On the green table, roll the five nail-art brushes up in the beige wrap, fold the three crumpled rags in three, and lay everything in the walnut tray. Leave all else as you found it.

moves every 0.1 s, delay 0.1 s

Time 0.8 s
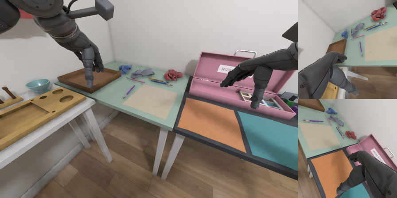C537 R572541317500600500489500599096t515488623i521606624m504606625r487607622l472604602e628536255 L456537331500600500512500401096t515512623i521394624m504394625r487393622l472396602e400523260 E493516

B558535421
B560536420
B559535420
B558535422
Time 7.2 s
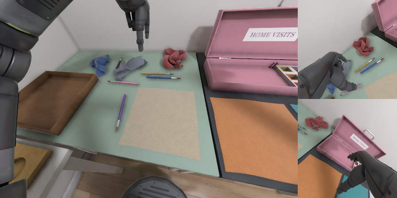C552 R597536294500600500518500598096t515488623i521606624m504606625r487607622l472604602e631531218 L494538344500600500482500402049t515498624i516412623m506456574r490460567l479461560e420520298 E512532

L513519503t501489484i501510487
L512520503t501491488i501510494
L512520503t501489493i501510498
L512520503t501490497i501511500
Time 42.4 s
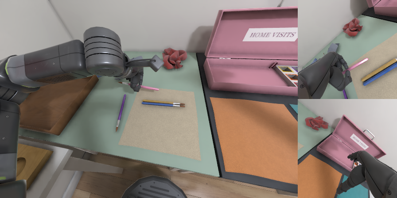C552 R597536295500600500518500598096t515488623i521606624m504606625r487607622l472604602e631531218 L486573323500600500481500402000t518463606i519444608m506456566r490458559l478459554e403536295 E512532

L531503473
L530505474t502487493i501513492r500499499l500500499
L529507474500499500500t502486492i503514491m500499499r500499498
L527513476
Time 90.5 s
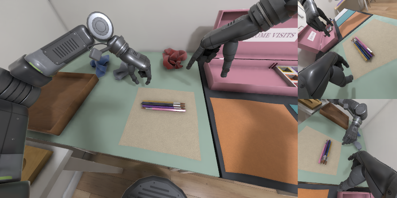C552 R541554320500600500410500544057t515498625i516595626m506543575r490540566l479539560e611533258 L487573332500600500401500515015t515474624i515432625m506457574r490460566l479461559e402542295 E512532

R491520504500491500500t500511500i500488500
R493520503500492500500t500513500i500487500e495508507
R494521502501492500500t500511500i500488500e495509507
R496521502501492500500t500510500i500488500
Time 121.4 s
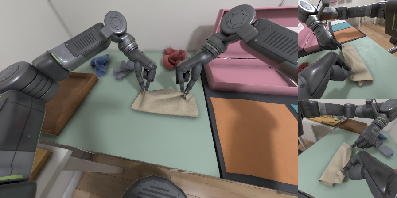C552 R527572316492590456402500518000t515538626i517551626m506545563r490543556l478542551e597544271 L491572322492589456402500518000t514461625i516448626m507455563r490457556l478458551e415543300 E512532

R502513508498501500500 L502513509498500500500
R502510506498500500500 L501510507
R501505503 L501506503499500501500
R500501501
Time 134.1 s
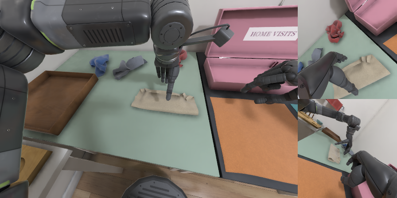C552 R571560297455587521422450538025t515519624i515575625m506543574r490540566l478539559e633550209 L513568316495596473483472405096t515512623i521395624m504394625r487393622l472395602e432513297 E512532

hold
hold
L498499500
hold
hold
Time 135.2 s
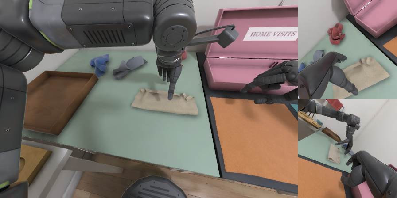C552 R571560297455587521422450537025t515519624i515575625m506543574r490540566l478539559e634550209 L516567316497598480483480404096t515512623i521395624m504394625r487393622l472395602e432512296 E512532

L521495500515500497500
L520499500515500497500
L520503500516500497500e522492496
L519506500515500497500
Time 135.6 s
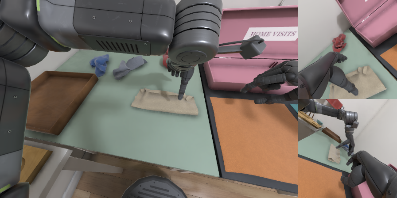C552 R571561297455587521422450537025t515519624i515575625m506543574r490540566l478539559e633550209 L525566318501600503482503402096t515512623i521395624m504394625r487393622l472395602e441508295 E512532

L517510499516500497500
L515514499515500497500
L511516500512500498500
L507517503
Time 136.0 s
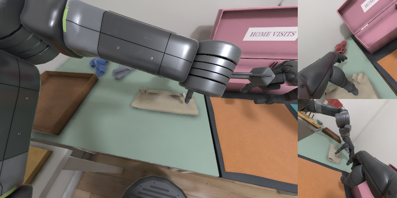C552 R571561298455587521422450537025t515519624i515575625m506543574r490540566l478539559e633550209 L532570318504598521482521404096t515512623i521395624m504394625r487393622l472395602e448507294 E512532

L502514506502500499500
L501508508
L500503508
L501501508
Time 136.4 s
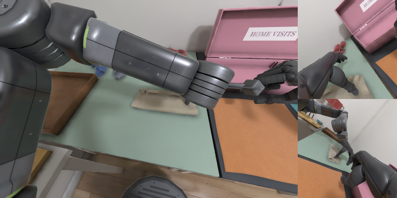C552 R571561298455587521422450537025t515519624i515575625m506543574r490540566l478539559e633550209 L533575321505597524483524405096t515512623i521395624m504394625r487393622l472395602e451510296 E512532

L502501508
L502500509e504501500
L502500509
L502499509
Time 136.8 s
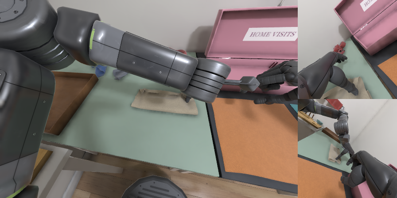C552 R571561298455587521422450537025t515519624i515575625m506543574r490540566l478539559e633550209 L534576325505597524483524405096t515512623i521395624m504394625r487393622l472395602e452512297 E512532

L502500510
L503499511
L504499511
L505499511
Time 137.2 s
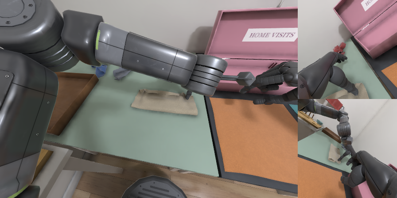C552 R571561298455587521422450538025t515519624i515575625m506543574r490540566l478539559e633550210 L536577330505597524483524405096t515513623i521395624m504394625r487393622l472395602e452513297 E512532

L505499511
L504498511
L504498511
L504498511
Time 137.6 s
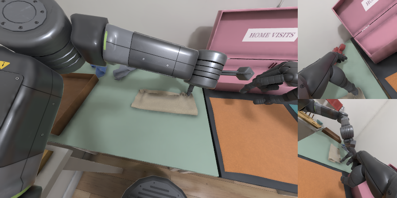C552 R571561298455587521422450537025t515519624i515575625m506543574r490540566l478539559e633550210 L538577335505597524483524405096t515513623i521395624m504394625r487393622l472395602e454515298 E512532

L505499511
L504499511e507502500
L503492510
L501481508
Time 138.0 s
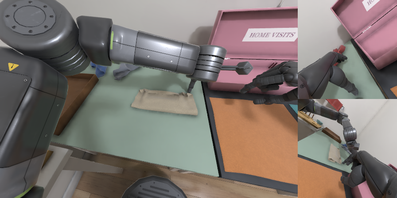C552 R571561298455587521422450538025t515519624i515575625m506543574r490540566l478539559e633550209 L540577338504597524483524405096t515512623i521395624m504394625r487393622l472395602e455516298 E512532

L499477505
L498485502
hold
hold
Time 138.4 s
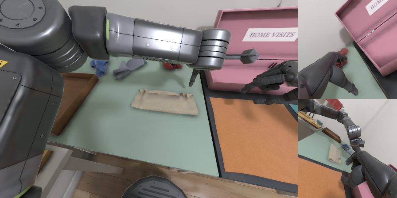C552 R571561298455587521422450537025t515519624i515575625m506543574r490540566l478539559e633550210 L540570341505597524483524405096t515512623i521395624m504394625r487393622l472395602e455514297 E512532

L498498495499500500500t500495502i500503501m500503500r500503500l500502501
L496497491t500490502i500508501m500508500r500509500l500506503
L495497489498500500500t500487501i500512501m500512500r500511500l500508504
L495498489498500501500t500488500m500512500r500510499
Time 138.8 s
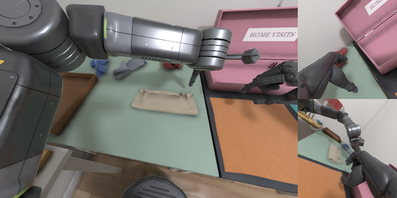C552 R571561298455587521422450537025t515519624i515575625m506543574r490540566l478539559e633550209 L539570338505597522483523404085t515503625i521404627m504401625r488401622l472401605e454513297 E512532

L496498490497500501500t500490499i500505498m500512500r500511500l500504502
L496498490497500501500t500490500i500506499m500512500r500511500l501507503
L496498490497500500500t500487500i500510500m500512500r500512500l501511503e500496498
L495498489498500500500t500487500i500512500m500512500r500511500l500516502
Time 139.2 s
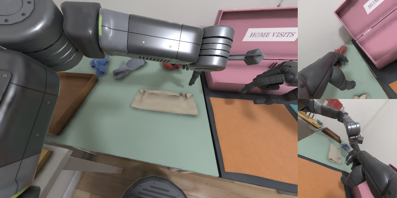C552 R571561298455587521422450537025t515519624i515575625m506543574r490540566l478539559e633550209 L538570334503598519482519403063t515491624i521412626m504415625r488413622l472407608e453513297 E512532

L496498489498500500500t500490500i500511500m500512500r500512500l500513500
L496498489497500501500t500491500i500511500m500512500r500512500l500510500
L496498489t500491500i500512500m500512500r500512500l500511500
L496498489498500500500t500491500i500513500m500512500r500513500l500512500
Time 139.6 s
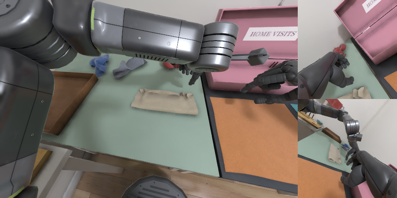C552 R571560297455587521422450537025t515519624i515575625m506543574r490540566l478539559e633550209 L537569330503599516482516403035t515478625i521426626m504430626r488428622l473424609e452510296 E512532

L496499489497500500500t500490500i500512500m500506500r500506500l500511500
L496499489t500496500i500507500m500504500r500505500l500505500
L495499489497500501500t500496500l500503500
L495499489t500498499i500503499m500502499
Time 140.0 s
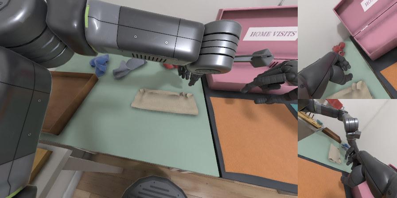C552 R571560297455587521422450537025t515519624i515575625m506543574r490540566l478539559e633550209 L535569325502599512482512402015t515469625i521439626m504439626r488438622l472436609e451510296 E512532

L496499489497500500500t501491497i500505498m500503498
L496500489497500500500t500499500i500500499m500500499
L496500489i500498501m500499501
L496501490498500501500i500497501
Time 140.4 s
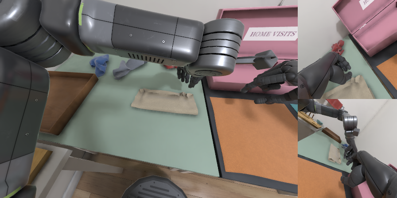C552 R571560297455587521422450537025t515519624i515575625m506543574r490540566l478539559e633550209 L534569322502600509482509402009t516465623i521442624m504441624r488439622l472437609e450509296 E512532

L496501489498500501500
L496501490497500501500
L496502490497500500500e500498499
L496503490497500500500
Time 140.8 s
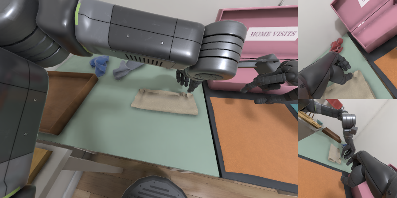C552 R571560297455587521422450537025t515519624i515575625m506543574r490540566l478539559e633550209 L533570318501600506482506402013t515467624i521440625m504439626r488439622l472437609e449509296 E512532

L496504490498500500500
L497506492497500500500
L498508494
L498508496498500501500
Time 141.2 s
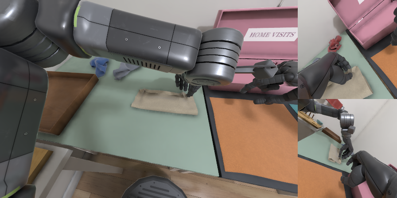C552 R571561298455587521422450537025t515519624i515575625m506543574r490540566l478539559e633550210 L532573314501600502482502402013t515467624i521440625m504439626r488439622l472437609e449510296 E512532

L498506498
L499502499499500500500
hold
hold
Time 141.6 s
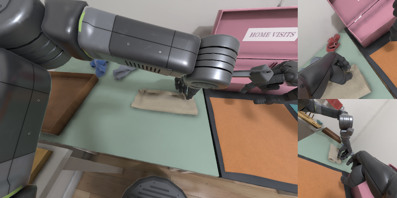C552 R571561298455587521422450537025t515519624i515575625m506543574r490540566l478539559e633550210 L532575314500600500482501402013t515467624i521440625m504439626r488439622l472437609e449511296 E512532

hold
L499502499
L499505499
L499508499
L499508500
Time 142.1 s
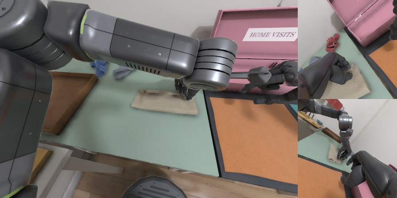C552 R571561298455587521422450537025t515519624i515575625m506543574r490540566l478539559e633550210 L532577314500600500482500402013t515467624i521440625m504439626r488439622l472437609e449511297 E512532

L499507500
L499506499
L499504499
hold
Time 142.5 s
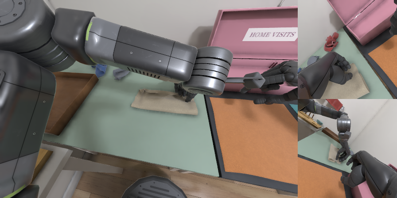C552 R571561298455587521422450537025t515519624i515575625m506543574r490540566l478539559e633550209 L532580314500600500482500402012t515467624i521440625m504439626r488439622l472437609e450513298 E512532

hold
hold
L499500501t500503500i500497500m500497500r500498500l500498500
L499500502t500509500i500490500m500491499r500492500l500492500
L500499503t500517499i500483500m500483499r500490500l500487500
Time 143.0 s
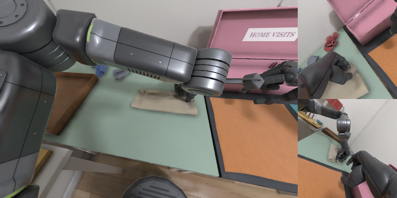C552 R571561298455587521422450537025t515519624i515575625m506543574r490540566l478539559e633550210 L532580314500600500482500402015t515468624i521439625m504439625r488438622l472436609e450514298 E512532

L500499503t500523499i500476499m500477499r500484500l500487500
L500499502t500526498i500475498m500483500l501487500
L500499502t500521498i500481498m500493501r500488500
L500499503t500513498i500497500l500494500
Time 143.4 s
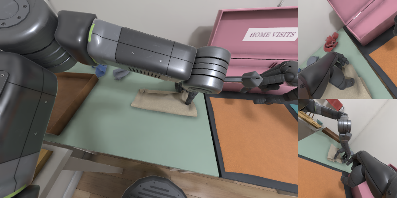C552 R571561298455587521422450537025t515519624i515575625m506543574r490540566l478539559e633550210 L532580316500600500482500402065t515493623i521411624m504416624r488421622l473419610e450514298 E512532

L500499503t500498501i500507502l500496500
L500499503t500491502i500509502
L500499503t500490502
L500499503
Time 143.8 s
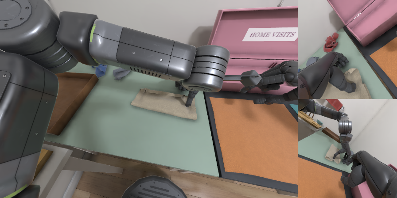C552 R571561298455587521422450537025t515519624i515575625m506543574r490540566l478539559e633550210 L533580317500600500482500402066t515496623i521414625m504417625r488416622l473414610e450514298 E512532

L500499502t500497500i500501500
L500499502t500498500
L500499503t500498500
L500499503
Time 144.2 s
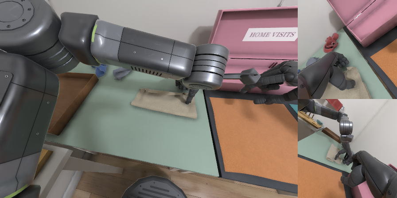C552 R571561298455587521422450537025t515519624i515575625m506543574r490540566l478539559e633550210 L533580318500600500482500402059t515490624i521417625m504417625r488416622l473414610e450515298 E512532

L500499503
hold
hold
hold
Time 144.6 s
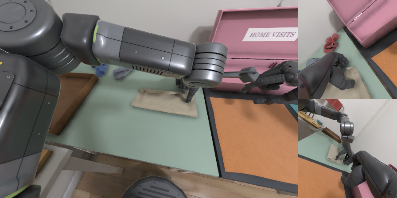C552 R571561298455587521422450537025t515519624i515575625m506543574r490540566l478539559e633550209 L533580319500600500482500402058t515490624i521417625m504417625r488416622l473414610e450515298 E512532

L497493499t500497500i500503500m500503500r500503500l500502500e500496498
L495488499t500491500i500508500m500509500r500508500l500507500e498493497
L492485499t500488500i500512500m500512500r500512500l500511500e492492497
L490487499t500489500i500512500m500512500r500512500l500510500e491494498
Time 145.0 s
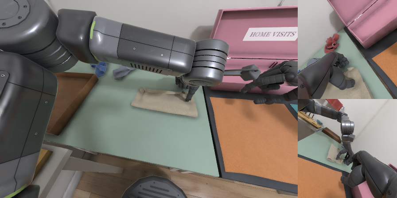C552 R571561298455587521422450537025t515519624i515575625m506543574r490540566l478539559e633550209 L533578319500600500482500402052t515487624i521420625m504420625r488419622l473417610e450513298 E512532

L487490499t500490500i500512500m500512500r500513499l500510500
L486490499t500491500i500512500m500511500r500512499l500510500
L485494498t500491500i500506500m500506500r500506500l500510500
L485495499t500497500i500505500m500504500r500504500l500505499
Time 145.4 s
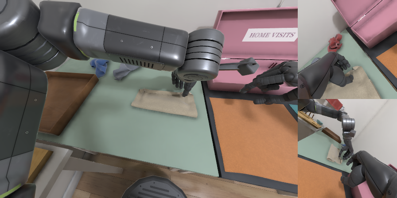C552 R571561298455587521422450537025t515519624i515575625m506543574r490540566l478539559e633550210 L528574319501600500482501402020t515472624i521437626m504437626r487437621l472432610e444511297 E512532

L485496499t500497500i500502500l500504499
L484496499t500498499i500503499m500502499
L483497498t501488496i500507497m500504498l500501500
L484498499t500499500i500501500m500501500
